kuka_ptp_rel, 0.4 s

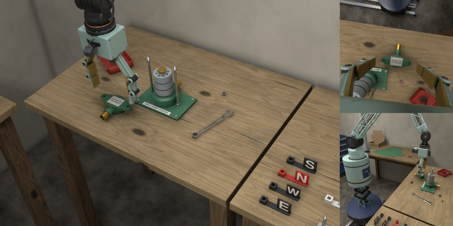R joints -10 40 109 0 31 10, 749 129 76, 0 0 -100, 0 100 0, 150. Torso joints 145. Camera -50 -753 997, 58 48 -66, 58 -81 -8

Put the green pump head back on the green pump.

PTP_REL {A1 0.00, A2 2.21, A3 0.36, A4 0.01, A5 -2.56, A6 -0.52}
